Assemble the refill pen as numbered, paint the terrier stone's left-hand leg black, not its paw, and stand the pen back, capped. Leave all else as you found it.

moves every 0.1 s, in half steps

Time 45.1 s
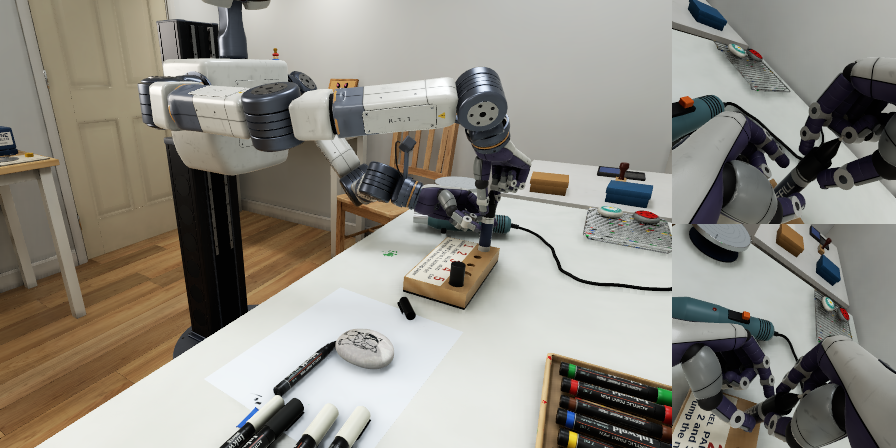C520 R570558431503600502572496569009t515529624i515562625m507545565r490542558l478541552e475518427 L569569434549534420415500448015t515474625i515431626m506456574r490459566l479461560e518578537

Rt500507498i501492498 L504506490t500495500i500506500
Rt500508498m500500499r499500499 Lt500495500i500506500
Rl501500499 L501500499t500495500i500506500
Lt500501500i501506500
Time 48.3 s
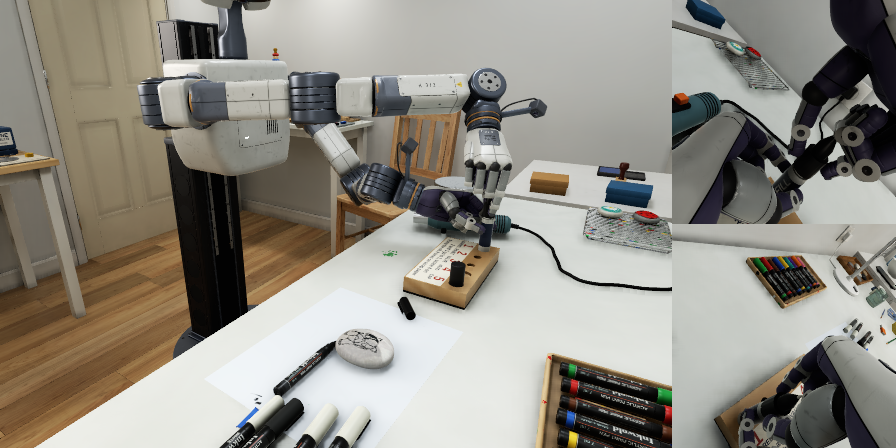C520 R570558431499600496489496401013t516527624i515563626m507546563r490543556l478542551e490513456 L570569433549535420415500448008t515470624i515439625m506455562r490457556l478458551e518577536

Rt500495500m500498506r500500504l501498505
Rt500498500i500503500m500499504r500498506l500499503
R500500500t500501500m500499508r500499503l501499505
R499500499503498500500r500498504l501499504
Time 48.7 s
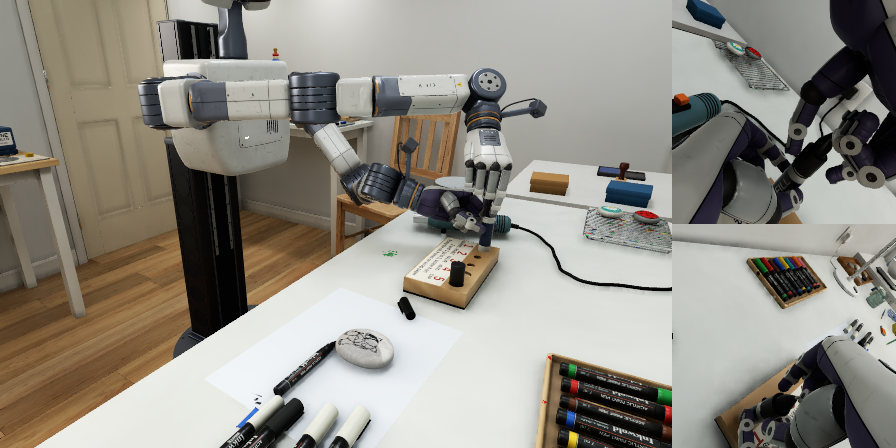C520 R570559431499600496489496401018t516524624i515569626m507544570r490541562l478540556e490513455 L570569433549535420415500448007t515470624i515439625m506455562r490457556l478458551e518577536

R499500499507498499500r500498503
R500500497510484499500m499500502r500499503l500499502
R501500499507460499500t499500500m499500502r500500502e468488422
R500498500503436500500l500500501
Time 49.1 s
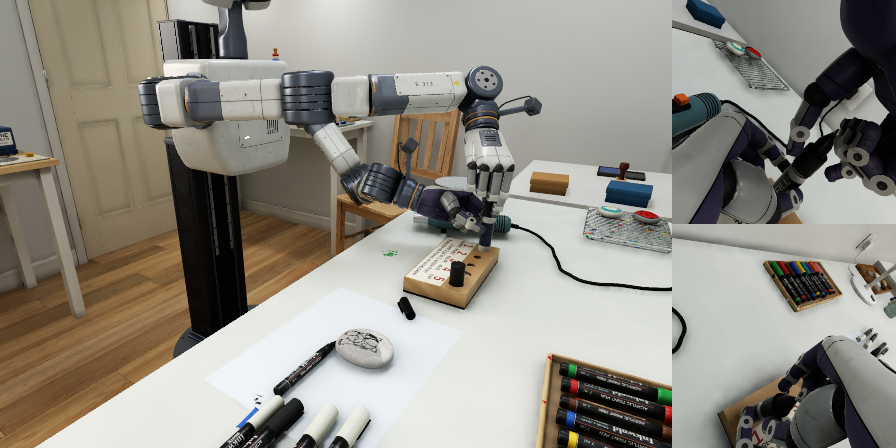C520 R571559431500600500499500400017t516524625i515569626m506543573r490540565l478539559e487513448 L570569433549535420414500448007t515470624i515439625m506455562r490457556l478458551e518577536

R497498500500420500500m500500501
R499500501500402500500
R501502501501384499500e427504395
R501502501501374499500
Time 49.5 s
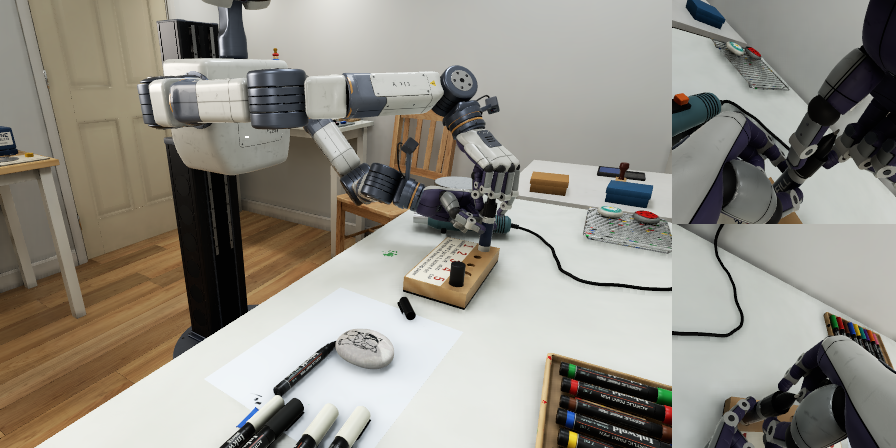C520 R570559431499600500564500423017t515525624i515569626m506543574r490540566l478539559e476512429 L570569433549535420414500448007t515470624i515439625m506455562r490457556l478458551e518577536

R499500501501376499500
R500498503501384499500e449514449 Le501500501
R501498501501388499500
R503500500501396499500
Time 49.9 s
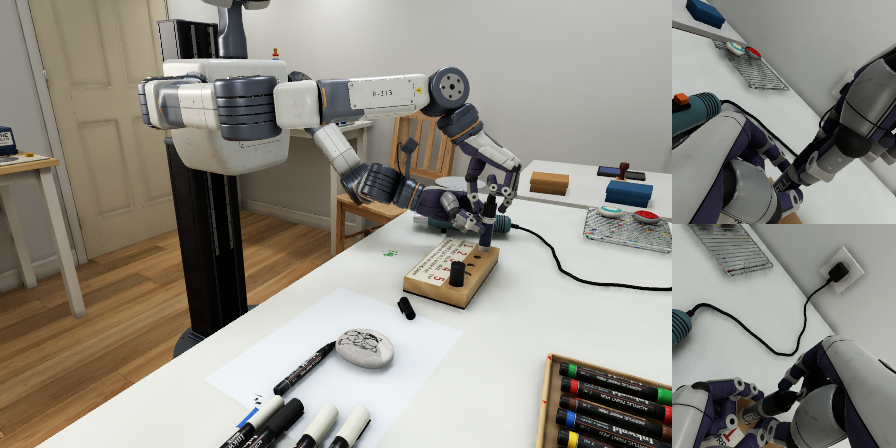C520 R570558431499600500599501487017t515525624i515569626m506543574r490540566l478539559e466514418 L570569433549535420414500448007t515470624i515439625m506455562r490457556l478458551e518577536

R501502499501398499500
R500500500501402499500
R500500503500408500500 Lt503488497
R500500500500414500500
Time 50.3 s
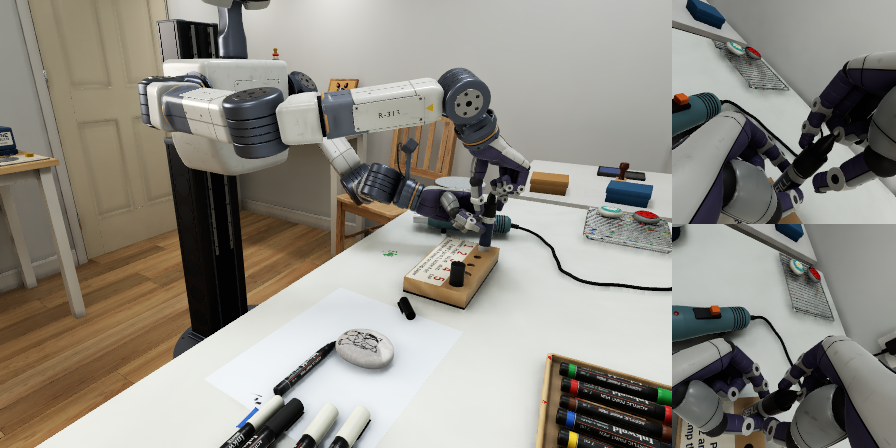C520 R570558431500600500589500546017t515525624i515569626m506543574r490540566l478539559e469520420 L570569433549535420415500448007t516470624i515439625m506455562r490457556l478458551e518577536

R501500501500424500500t500505500i500493500
R499502501500450500500
Rt500505500i500493500
Rt500505500i500498499
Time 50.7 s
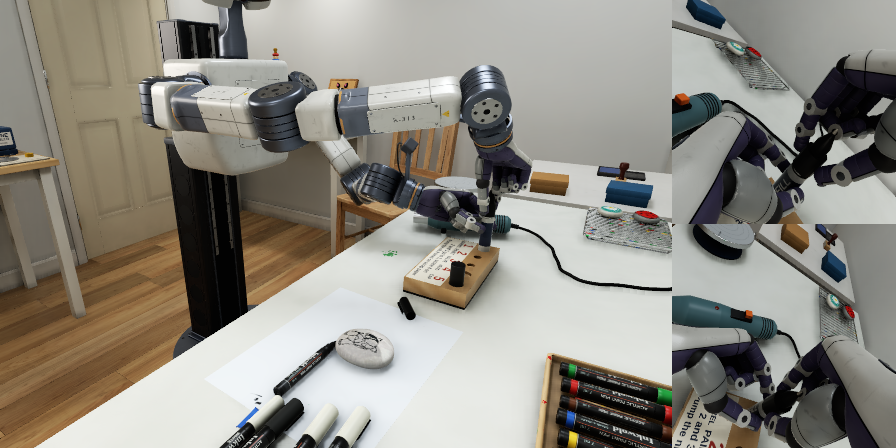C520 R570558432500600500572500570009t515529625i515564626m506543574r490540566l478539559e477519430 L570569433549535420415500448008t516470624i515439625m506455562r490457556l478458551e518577536

Rt500504500i500499499
Rt500503499i501493498 Lt501487497
Rt501508497i502485496m500500498r500500499l501500498
Rt501514495i503480494m500500497r500500497
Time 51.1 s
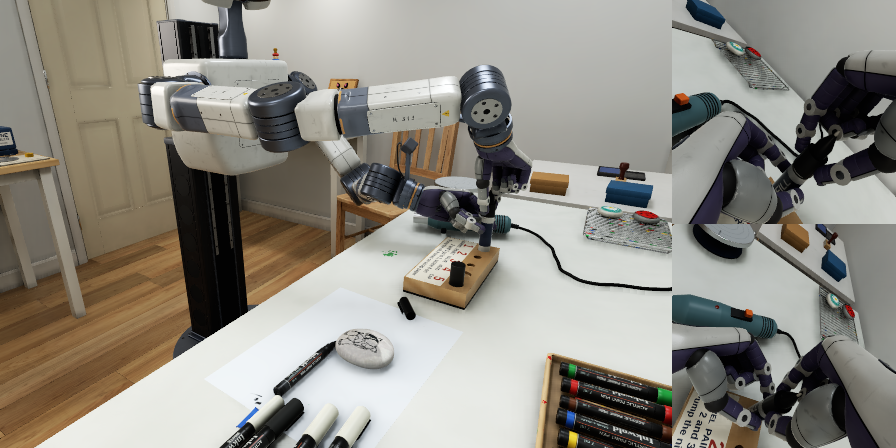C520 R570558431500600500572500569008t515530624i515562625m506544573r490540565l479539558e477519430 L570569433549534420414500448008t516470625i515439625m506455562r490457556l478458551e518577536

Rt501517495i503480494m500500497l501500497
Rt502517495m500500497r500500497
Rt501512497i502487496m500500497r500500497l501500497
R500502500t501507498i501491497m500500497
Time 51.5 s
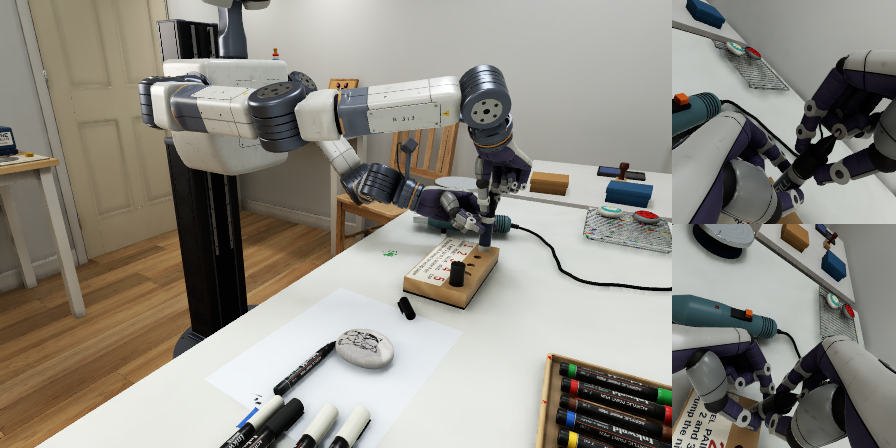C520 R570558431500600500572500569007t515530624i515562626m506544570r490540562l479539556e477519430 L570569433549535420414500448008t515470625i515439625m506455562r490457556l478458551e518577536

R501502499500506500500t501509498i502489497m500500497r500500497l500500498
R501502499500532500500t501508498i501491497m500500497r500501497l500500498e466504460
R500502497500558500500m500500497l500501498
R499502499500578500500t502511497i502488497m500500497r500501498
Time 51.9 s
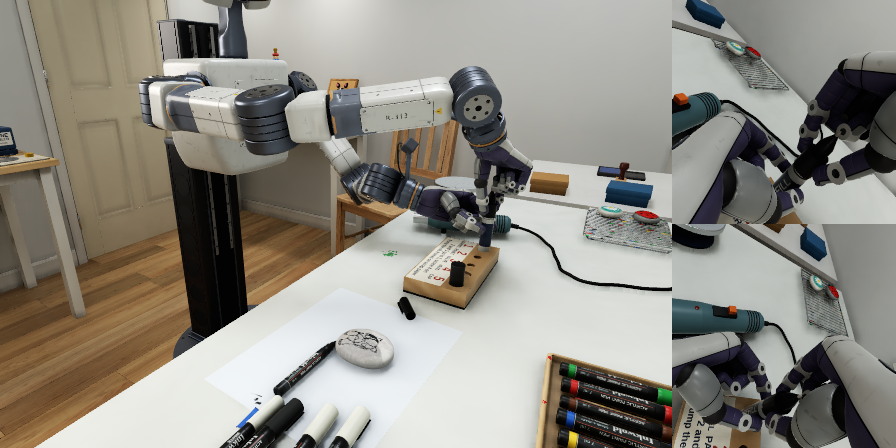C520 R570559431499600500586501551008t515530624i515562626m506544566r490540558l479540553e472519424 L570569433549535420414500448008t515470625i515439625m506455562r490457556l478458551e518577536

R499502499500586500500t502512496i502486496m500500497r500501499l500501499
R501502501499594499500t502514496i502485495m500501498r500501499l500501499
R500502500500598500500t502516495i503482494
R500502500500604500500t502517495m500501499r499501499l500501499e501496499
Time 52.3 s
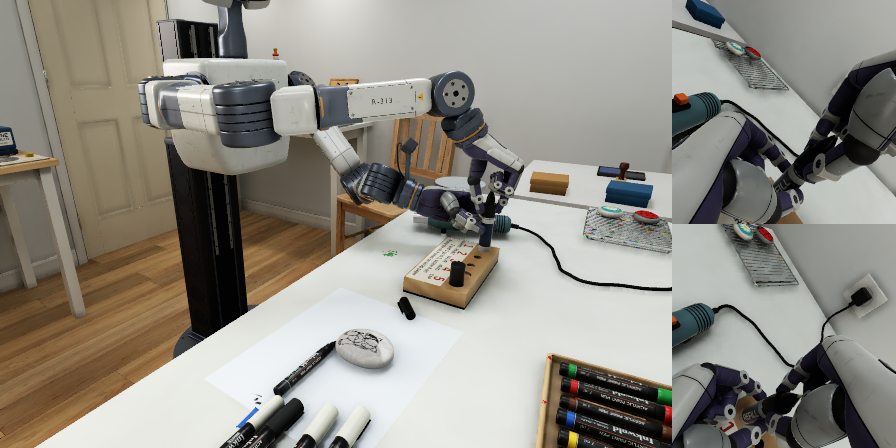C520 R570559431499600500600501502008t515530624i515562626m506545563r490541557l478541552e465516417 L570569433549534420414500448008t515470625i515439625m506455562r490457556l478458551e518577536

R500502500500610500500i503482494
R503502500500618500500r500501499
R501500499500624500500t503517495r500501499
R500502497500628500500
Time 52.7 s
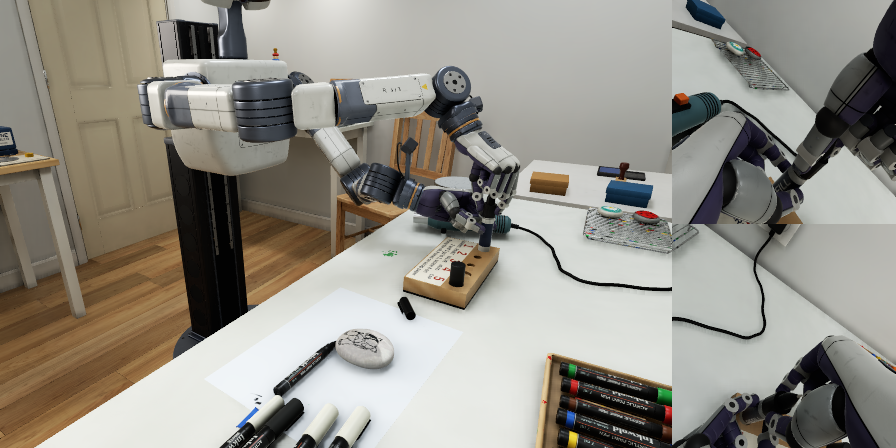C520 R570559431500600501569501427008t515530624i515561626m506545563r490543556l478542551e471515423 L570569433549535420414500448008t515470625i515439625m506455562r490457556l478458551e518577536

R499502499500626500500e574484598
R499502499499608501500
R500500500499592501500
R500502500499578501500t501513496i502487496
